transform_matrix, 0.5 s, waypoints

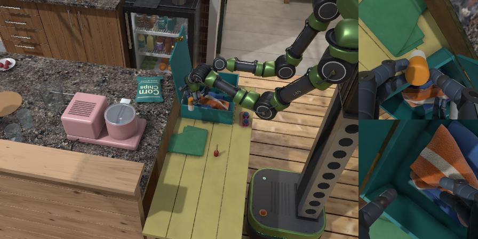R 641 -165 118, 24 -1 -97, -74 -65 -18, 61, tips 0 -40 145, 12 38 146, -12 39 147. L 654 -12 214, 0 0 -100, 74 -67 0, 24, tips 0 21 145, 12 -21 146, -12 -19 146. Base. Camera 441 1347 1472, 14 -68 -72, -98 -20 -1
right matrix: 0.626 -0.742 0.239 0.641 -0.763 -0.646 -0.007 -0.165 0.160 -0.178 -0.971 0.118; gripper: 0.061; thumb: 0.000 -0.040 0.145; index: 0.012 0.038 0.146; middle: -0.012 0.039 0.147
left matrix: 0.670 0.742 0.001 0.654 0.742 -0.670 -0.005 -0.012 -0.003 0.004 -1.000 0.214; gripper: 0.024; thumb: 0.000 0.021 0.145; index: 0.012 -0.021 0.146; middle: -0.012 -0.019 0.146
base: 0.000 0.000 0.000

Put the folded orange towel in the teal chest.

right matrix: 0.407 -0.898 0.169 0.643 -0.911 -0.412 0.002 -0.162 0.067 -0.155 -0.986 0.093; gripper: 0.062; thumb: 0.000 -0.039 0.145
left gripper: 0.010; thumb: 0.000 0.011 0.142; index: 0.012 -0.011 0.143; middle: -0.012 -0.012 0.144
